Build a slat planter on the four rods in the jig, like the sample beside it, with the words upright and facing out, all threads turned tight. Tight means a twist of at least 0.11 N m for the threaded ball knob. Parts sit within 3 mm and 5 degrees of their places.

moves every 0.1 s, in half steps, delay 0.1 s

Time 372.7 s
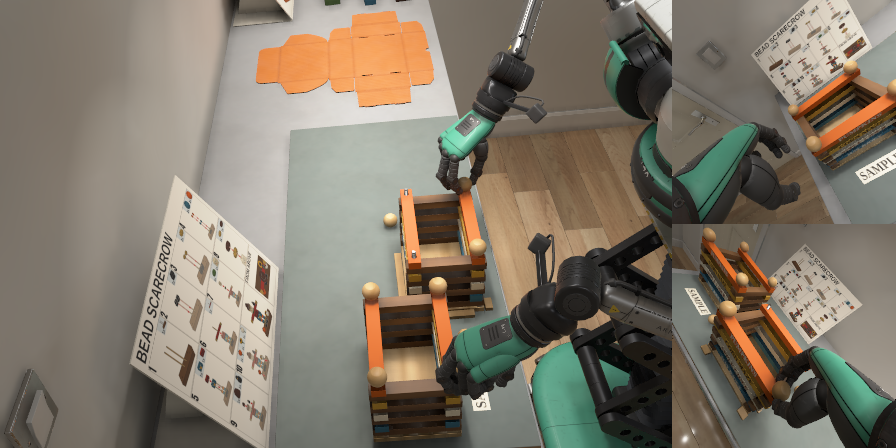C542 R538714516501600498407500462020t514529624i524564625m505564625r490542556l478542551e597632597 L528705397501600502600499503044t515483625i524424625m506423625r490460566l478461559e630678372

R500498498502610502500e426524448
R498498498502612500500e430512424
R500498498502604500500
R500496498502590502500
R500498498502572502500
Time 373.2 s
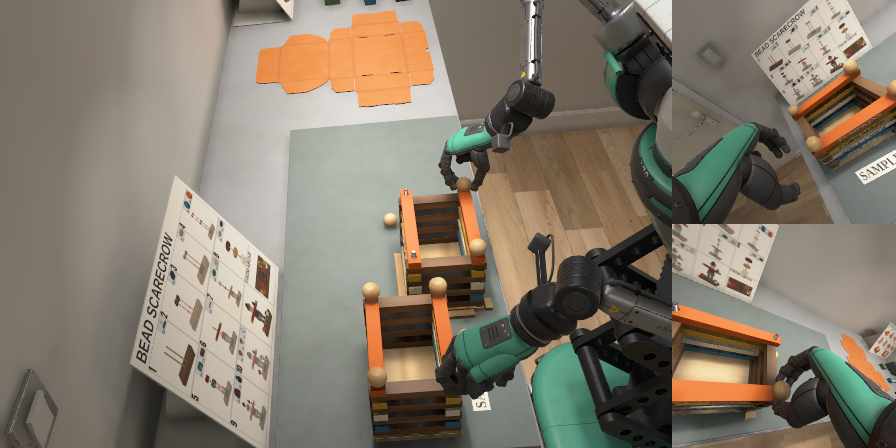C542 R538714516499600498414501551020t513529624i524564625m505564625r490542556l478542551e583635583 L528705397501600502600499503044t515483625i524424625m506423625r490460566l478461559e630678372

R500498500502556500500t507530488r500501500
R500498500500548498500e488498458
R500498500500544500500
R500496500502536500500
R500498500502524500500
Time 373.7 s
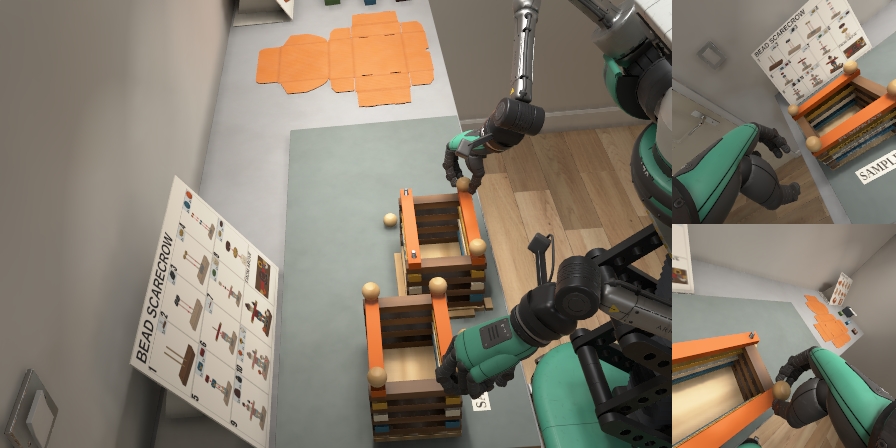C542 R538714516499600498446500584020t513529624i524564625m506564625r490543556l478542551e578634570 L528705397501600502600499503044t515483625i524424625m506423625r490460566l478461559e630678372

R500498500500518500500
R500498500500516500500
R500498500500514500500
R500498500500514500500
R500498500500516500500
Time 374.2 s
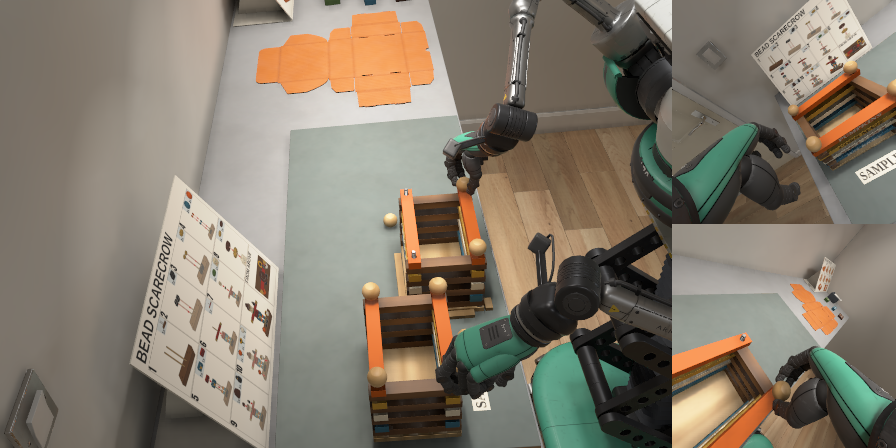C542 R538714516499600499459500591020t513529624i524564625m506564625r490543556l478542551e577635566 L528705397501600502600499503044t515483625i524424625m506423625r490460566l478461559e630678372

R500498500500516500500t509530488i498484495
R500498500500516500500
R500498500500516500500
R500498500500516500500
R500498500500516500500
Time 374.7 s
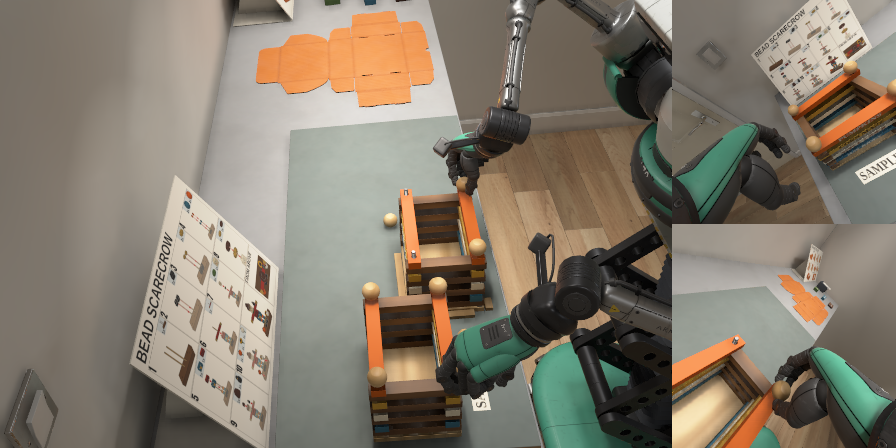C542 R538714516499600499471500596020t513529624i525564625m506564625r490543556l478542551e576636564 L528705397501600502600499503044t515483625i524424625m506423625r490460566l478461559e630678372

R498498500500524500500
R500498500500536500500e496502482
R500498500500534500500
R500498500500524500500
R500498502500518500500t510531488i496484494m500485493
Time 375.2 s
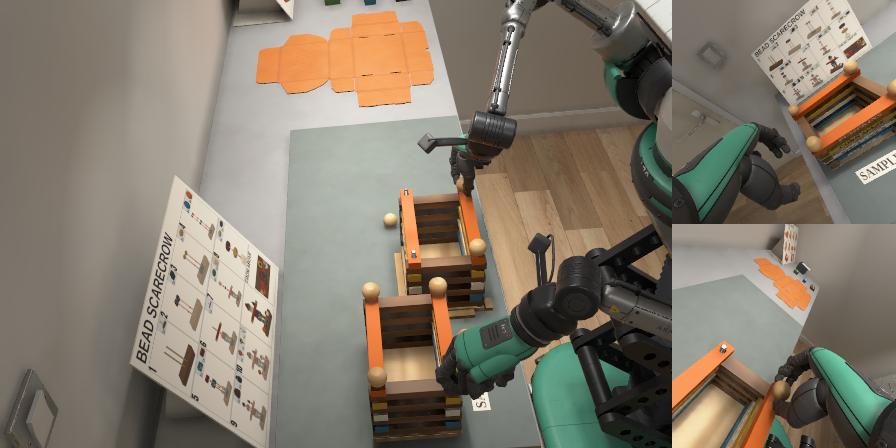C542 R538714516498600500494500600020t513529624i525564625m506565625r490543556l478542551e575637561 L528705397501600502600499503044t515483625i524424625m506423625r490460566l478461559e630678372

R500498502500516500500
R502500500500496500500
hold
Rt511531487
R500498500
